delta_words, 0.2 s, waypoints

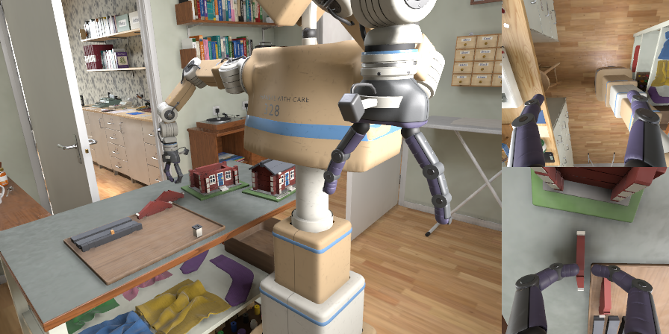R -354 494 1403, -1 100 -1, 69 0 -73, 16, tips 0 -17 130, 0 16 130. L 156 177 410, 0 100 0, -71 0 71, 126, tips 0 75 146, 0 -74 147. Base. Camera 575, -2 30 95, 100 5 0

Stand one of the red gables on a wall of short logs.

R left 26 down 14 near 14 tipaway 1 ccw 1 tipright 1 open 1t500499500i500499500 L right 0
